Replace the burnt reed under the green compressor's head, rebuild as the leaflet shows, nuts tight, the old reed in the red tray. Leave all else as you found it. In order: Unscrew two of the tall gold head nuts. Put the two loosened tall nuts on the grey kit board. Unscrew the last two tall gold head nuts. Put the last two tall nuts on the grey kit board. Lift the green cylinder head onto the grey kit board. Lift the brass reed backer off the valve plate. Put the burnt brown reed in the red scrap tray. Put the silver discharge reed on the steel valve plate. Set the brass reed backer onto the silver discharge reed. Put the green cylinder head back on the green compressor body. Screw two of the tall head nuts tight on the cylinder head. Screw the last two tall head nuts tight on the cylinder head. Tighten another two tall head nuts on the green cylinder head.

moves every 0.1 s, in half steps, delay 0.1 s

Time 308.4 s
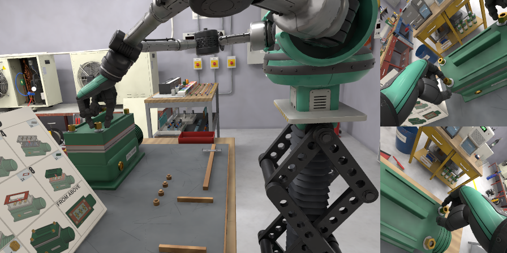C516 R425544474501600500400501510014t514528625i515569626m507544574r490540566l478539560e518495524 L437545421500600500600500490014t516473625i515432626m506457574r490460566l478461560e514476354

R468498517i500498500 L466498517
R492500531 L491498532
R502500542i500501500 L502500540e486492526
R502498542 L506498542
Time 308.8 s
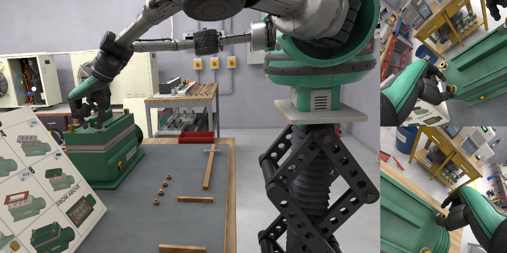C516 R421544476501600500400501509013t518527625i515566626m507543574r490540566l478539560e517495519 L432545423500600500600500490015t510475624i515434625m506457574r490460566l478461560e511477358

R523500531 L526498528t507496500
R544502510t496504499 L544500510t507493499
R534502485 L532500485t502496499
R509498468t500501500 L507498469t500499500
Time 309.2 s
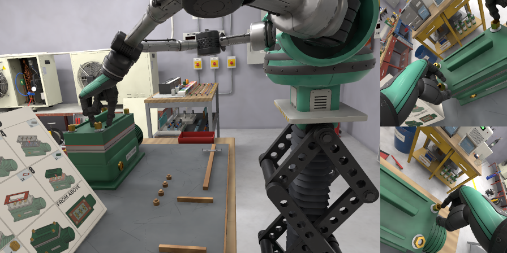C516 R426544481500600500400500510013t514527625i516566625m507544574r490540566l478539560e520496528 L437545428500600500599500490012t516472624i515434625m506457574r490460566l478461560e511476358

R498498458t501500500 L498498460t499501500
R497500456i500499500 L498502458i500501500
R477500469i501495499 L478502473e500500500
R457498494i500495499 L457500494i500503499e483498525
